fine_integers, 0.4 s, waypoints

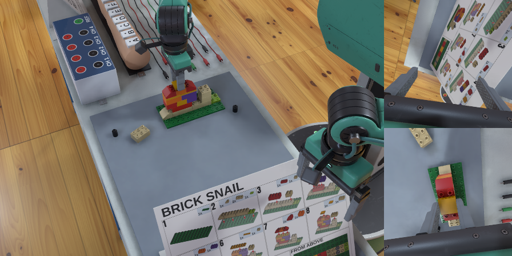R 560 -267 138, -1 1 -100, -22 -98 -1, 31. L 601 297 298, 1 0 -100, 0 -100 0, 110. Base. Camera 1057 545 1020, -36 -55 -75, -81 58 -3
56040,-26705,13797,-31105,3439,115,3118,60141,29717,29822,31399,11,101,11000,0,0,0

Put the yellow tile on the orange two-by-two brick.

56002,-26684,12198,-31140,3454,155,0,60216,29699,29770,31391,11,79,11000,3,20,1
